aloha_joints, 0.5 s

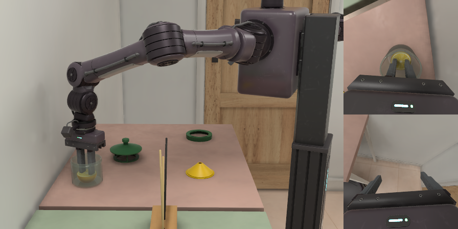R joints 92 134 -78 130 -58 15 -124, 345 -482 1101, 67 11 -73, 48 -81 32, 110. L joints 106 68 -127 83 -68 9 15, 466 476 892, 0 0 -100, 100 1 0, 22. Torso joints 753. Base. Camera -256 1426 1406, 41 -87 -28, -91 -42 0
[1.844, 1.183, -2.217, 1.442, -1.195, 0.150, 0.260, 0.20, 1.611, 2.341, -1.361, 2.265, -1.020, 0.264, -2.161, 1.00, 0.753, 0.000, 0.000, 0.000]

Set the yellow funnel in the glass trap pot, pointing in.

[1.877, 1.195, -2.203, 1.449, -1.241, 0.152, 0.249, 0.20, 1.611, 2.341, -1.360, 2.266, -1.020, 0.265, -2.161, 1.00, 0.753, 0.000, 0.000, 0.000]
